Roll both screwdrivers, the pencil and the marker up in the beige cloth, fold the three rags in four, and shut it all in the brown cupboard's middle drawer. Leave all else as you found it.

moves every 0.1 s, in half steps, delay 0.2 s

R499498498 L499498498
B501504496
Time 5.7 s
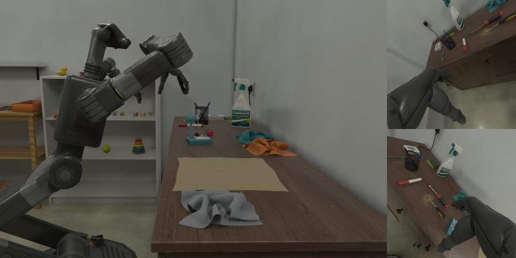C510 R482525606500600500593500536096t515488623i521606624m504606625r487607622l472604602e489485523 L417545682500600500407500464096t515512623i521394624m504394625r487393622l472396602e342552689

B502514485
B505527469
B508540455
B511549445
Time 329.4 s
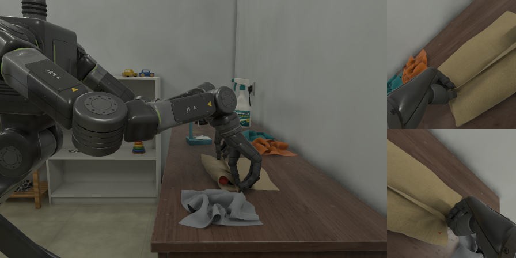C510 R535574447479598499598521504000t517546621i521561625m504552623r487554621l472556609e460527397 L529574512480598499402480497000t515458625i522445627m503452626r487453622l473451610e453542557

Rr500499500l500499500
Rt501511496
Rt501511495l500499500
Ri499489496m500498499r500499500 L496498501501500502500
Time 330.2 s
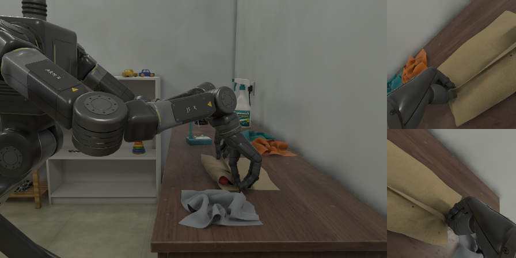C510 R535574447479598499598521503000t517547621i522561625m504550623r487552621l472554609e460527397 L529574512479598499402479497000t515458625i522445627m503452626r487453622l473451610e453542556

R494498500501500504500 L488496501499500504500
R494498500499500504500 L488498501499500504500
R494498500499500504500 L490498501
L490498501501500502500
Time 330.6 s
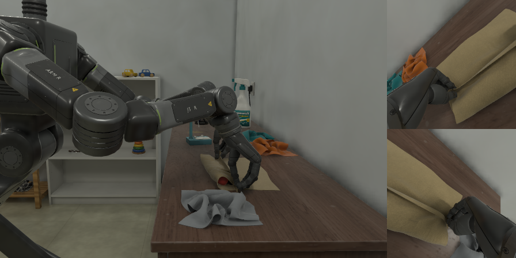C510 R534574447476597500597524503000t517547621i522561625m504550623r487552621l472554609e460527397 L527574512475597499403475496000t515458625i522445627m503452626r487453622l473451610e453542556

R496498501501500502500 L492498502501500502500
R496498501 L494498502
L496498501
hold
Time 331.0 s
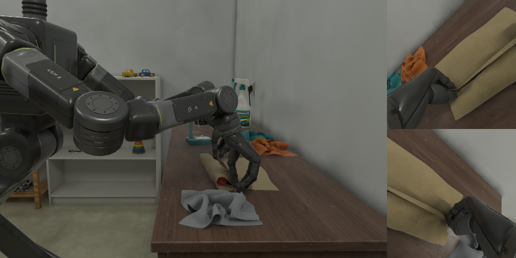C510 R534574447475597500597525503000t517547621i522561625m504550623r487552621l472554609e460527397 L526574512474597500403474496000t515458625i522445627m503452626r487453622l473451610e453542556

hold
hold
hold
Rt500508496i499490496m501500500r500501501l500501500 Lt502480492i499513495m501505497r500499500l499499500
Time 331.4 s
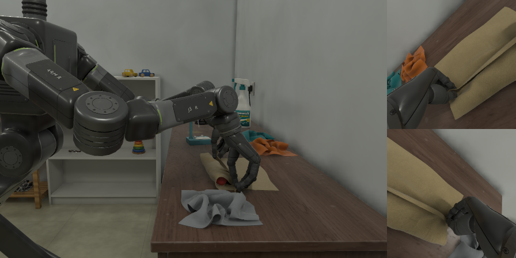C510 R533574447475597500597525503000t517547621i522561625m504550623r487552621l472554609e460527397 L526574512474597500403474496000t515458625i522445627m503452626r487453622l473451610e453542556

R500498500t499498500i499495498m500506501r500506501l500506500 L501498502t501493496i499504498m501496499r500492500l498493501
R502498499498500501500t499486503i499501500m500510502r500509500l500510500 L502498501t500507499i499491500m500489499r499486500l498487500
R504496501t499482503i499503500m500510501r500511500l500508500 L504496501498500501500t499513499i499490499m501489499r500488500l500487500
R504496501t499482503i500505501m500509502l500508500 L504496501t499515500i499491498m501485500r501492499l501491499
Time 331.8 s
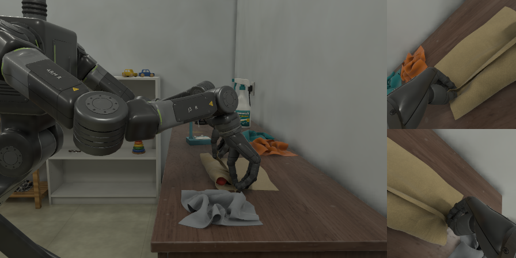C510 R534574447474597499597526503003t516541623i521560625m504557624r487559622l472561609e460527397 L526574513474597500403474496001t516460624i521442626m503445625r487443622l471442610e453542556

R505496503500498500500t499491501r500504500 L504496501t499509500i500496499m501491501r501494500l501493499
R502498501t500498500m500503501 L502498501500502500500t500503500m500496501
R501498502t500501500m500501500
Lr500499500
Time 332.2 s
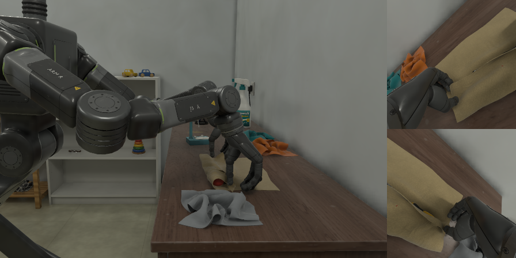C510 R535574447474597499597526503020t515529624i521564626m504564626r487565622l472567609e461526398 L527574513474596499404474497021t515471624i521435625m504435625r488436622l472433609e453541556

Ri500501500
hold
hold
R500494500 L498494501499500498500t500496500i500501500m500502500r500505500l501505500
R500490500 L499490502t501491498i500504499m500503499
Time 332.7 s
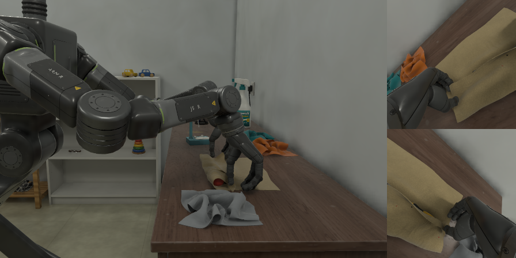C510 R535574447474597499597526503020t515529625i521564625m504564626r487565622l472567609e461526398 L527574513474596499404474497021t515471624i521435625m504436625r488435622l472433609e454541556

R500482500501502496500 L499484502500500494500t501487496i500506498m500504498r500505500l500505500
R499476498500502492500 L499478504500498492500t499503501i500499501m500498500r500496500l500496500
R499470498501500489500 L497472505501498489500i500497501m500497501r500495500
R497468497501500487500 L498468507501500487500l500496500
